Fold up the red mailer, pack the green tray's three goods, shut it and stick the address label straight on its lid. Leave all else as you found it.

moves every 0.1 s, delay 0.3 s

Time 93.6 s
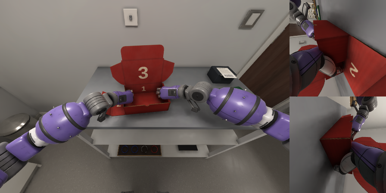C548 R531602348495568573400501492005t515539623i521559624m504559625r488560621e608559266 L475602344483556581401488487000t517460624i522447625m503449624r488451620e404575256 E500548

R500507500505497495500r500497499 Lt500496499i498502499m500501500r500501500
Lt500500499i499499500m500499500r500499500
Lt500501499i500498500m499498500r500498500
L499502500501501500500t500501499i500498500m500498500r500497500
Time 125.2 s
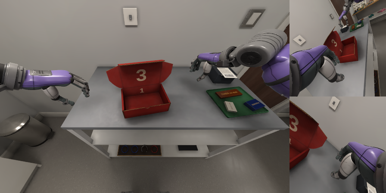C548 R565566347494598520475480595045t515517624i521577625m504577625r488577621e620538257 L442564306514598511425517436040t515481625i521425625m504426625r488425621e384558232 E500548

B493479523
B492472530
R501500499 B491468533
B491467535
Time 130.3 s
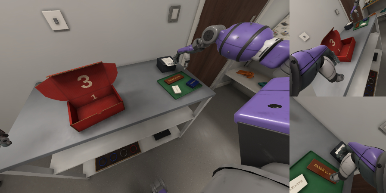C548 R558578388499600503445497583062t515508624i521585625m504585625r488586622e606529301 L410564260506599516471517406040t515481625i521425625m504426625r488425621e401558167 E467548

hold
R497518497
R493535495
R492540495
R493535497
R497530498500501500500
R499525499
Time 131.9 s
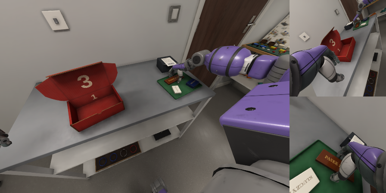C548 R555603386499600503446497584061t515508624i521585625m504584625r488585622e604535302 L410564260506598516471517406040t515481625i521425625m504426625r488425621e401558167 E467548

Rt500504500i500495500m500495500r500495500
Rt500504500i500495500m500495500r500495500
Rt500499500i500495500m500498500r500495500
Rt500503500i500499500r500495500
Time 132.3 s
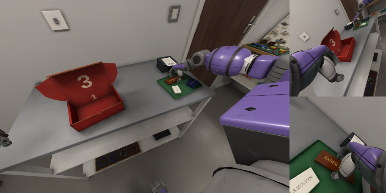C548 R555603386499600502446497584049t515514624i521579625m504579625r488580622e604535302 L410564260506599516471517406040t515481625i521425625m504426625r488425621e401558167 E467548

Rt500509499i500497499m500499499
Rt501515498i500496499m500497499r500499500
Ri500495499r500499500
Rt500514498i500493499m500495499r500498499
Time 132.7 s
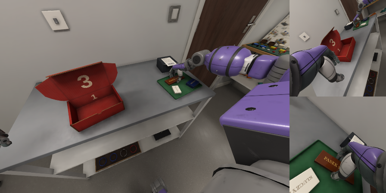C548 R555603386499600503446497584047t515514625i521576625m504576625r487575622e604535302 L410564260506598516471517406040t515481625i521425625m504426625r488425621e401558167 E467548

Ri500492499
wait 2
R500488500
R500475500
R500459500
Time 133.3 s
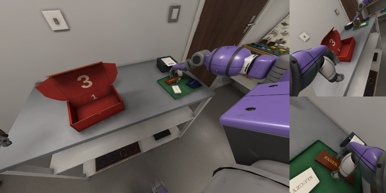C548 R555603386499600503446497584043t516517624i521575625m504575625r487575621e604535302 L410564260506599516471517406040t515481625i521425625m504426625r488425621e401558167 E467548

R498450499
R488449493
R477458486
R464474480501499501500
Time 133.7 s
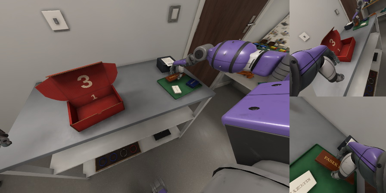C548 R555590386498600503446497584043t516517624i521575625m504575625r487575621e606531301 L410564260506599516471517406040t515481625i521425625m504426625r488425621e401558167 E467548

R456488475
R452496473501500501500e495503507
R452498473501500501500e492504509
R452500472501500501500
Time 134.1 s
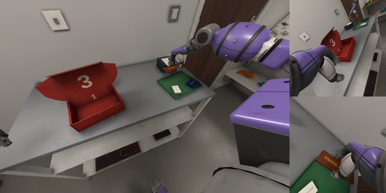C548 R546576381498600504445496584043t516517624i521575625m504575625r487575621e606529300 L410564260506599516471517406040t515481625i521425625m504426625r488425621e401558167 E467548

R452501472501500501500
R452501473501500502500t499513498
R452501473
R451502472501499501500
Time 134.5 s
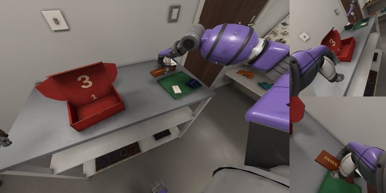C548 R523575367497600506446494584043t516517624i521575625m504575625r487575621e601533306 L410564260506599516471517406040t515481625i521425625m504426625r488425621e401558167 E467548

R452502472e468516520
R452502472501500501500e464515520
R453502472502500501500e460517518
R452504470502500501500e456517517
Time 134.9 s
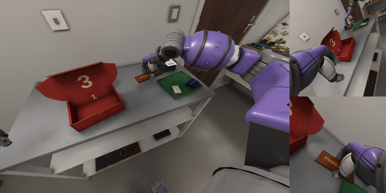C548 R502575355495600507445491583043t515517624i521575625m504575625r487575621e589540314 L410564260506599516471517406040t515481625i521425625m504426625r488425621e401558167 E467548

R452505470502500501500
R454504471502500502500
R455503470502499502500
R454505469502499501500e447512504
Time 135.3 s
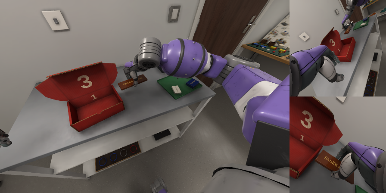C548 R481576343494599510446488583043t515517624i521575625m504575625r487575621e570547321 L410564260506599516471517406040t515481625i521425625m504426625r488425621e401558167 E467548

R453505469502500501500e445510501
R454505470502500502500e447509496
R456506471502500502500e449509492
R464514480500500500500e461508491
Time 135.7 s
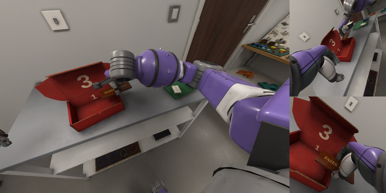C548 R464578331492599512445485582043t515517624i521575625m504575625r487575621e553551323 L410564260506599516471517406040t515481625i521425625m504426625r488425621e401558167 E467548

R475524491498500498500e476510492
R485531501496500498500e489511493
R492533506495500497500
R496528507495500497500
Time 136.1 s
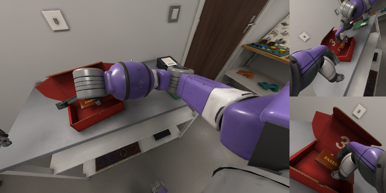C548 R444583320491599514446484582043t515517624i521575625m504575625r487575621e531556320 L410564260506599516471517406040t515481625i521425625m504426625r488425621e401558168 E467548

R498521504496499498500
R499516502497499499500
R500514501497500499500
R500513500497500498500
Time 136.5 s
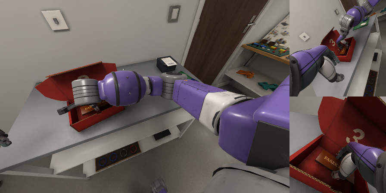C548 R441595321496600507445492583043t515517624i521575625m504575625r487575621e530560317 L410564260506599516471517406040t515481625i521425625m504426625r488425621e401558167 E467548

R500513500498500498500t500510499i499495500m500497500r501499500
R500508500t500503500i500498500m500499500r500499500
Rt500499500i500501500m500501500r500501500
Rt500499500m500501500
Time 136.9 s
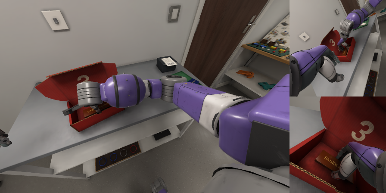C548 R441602322498600503445497583043t515517624i521575625m504575625r487575621e529562316 L410564260506599516471517406040t515481625i521425625m504426625r488425621e401558167 E467548

Rt500499500i500502500m500502500r500502500
Rt500498500i500502500m500503500r500503500
Rt500495500i500506500m500506500r500507500
Rt500493500i500506500m500506500r500507500
hold
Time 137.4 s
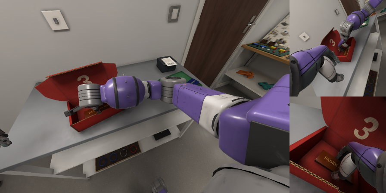C548 R441603322498600503445497583047t515515624i521577625m504577625r487576621e529563316 L410564260506599516471517406040t515481625i521425625m504426625r488425621e401558167 E467548

Rt500495500
hold
hold
hold
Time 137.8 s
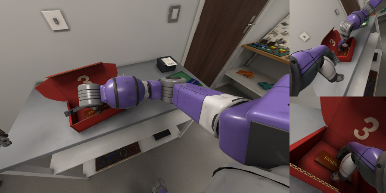C548 R441603322498600503445497583059t515509624i521583625m504584625r487584621e530563316 L410564260506599516471517406040t515481625i521425625m504426625r488425621e401558167 E467548

hold
R501481499503500502500t500500499e500491505
R503462498506500504500t500501500e501485508
R510451495508500505500t500502500e506483509
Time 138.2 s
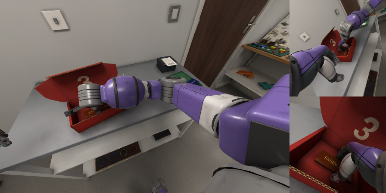C548 R441603322499600503445497583061t515508624i521584625m504584625r487584621e530563316 L410564260506598516471517406040t515481625i521425625m504426625r488425621e401558167 E467548

R519454495508500505500t500501500i500501500m500501500r500501500e513485509
R530465505e527487510
R540477518501501501500r500501500e541488510
R545488527e550489507
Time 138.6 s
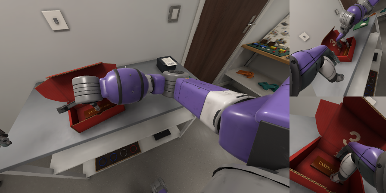C548 R445585320492599513445485582060t515509624i521584625m504584625r487584621e533556320 L410564260506598516471517406040t515481625i521425625m504426625r488425621e401558167 E467548

R546493530498500499500e553489504
R544496530497500498500e552488500
R545496531497500498500
R546495531498500498500
